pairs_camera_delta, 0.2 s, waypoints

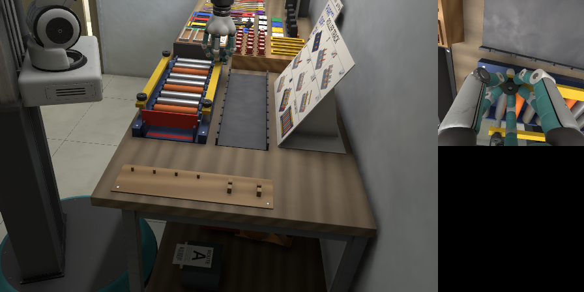R -1 -316 1403, -6 82 56, -73 35 -59, 28, tips 0 -23 146, 20 -7 145, 12 17 145, -12 18 145, -21 -7 146. Base. Camera 1425, 6 -82 -56

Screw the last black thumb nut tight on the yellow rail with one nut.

position x=+0 y=-1 z=+0 rotation rx=+0.0 ry=-0.1 rz=+0.0 grip=+6 thumb thumb_x=+0 thumb_y=-2 thumb_z=-1 index index_x=+2 index_y=+0 index_z=-1 middle middle_x=+2 middle_y=+2 middle_z=+0 ring ring_x=-2 ring_y=+2 ring_z=+0 little little_x=-2 little_y=-1 little_z=-1 | base forward=+0 left=+0 turn_left=+0.0
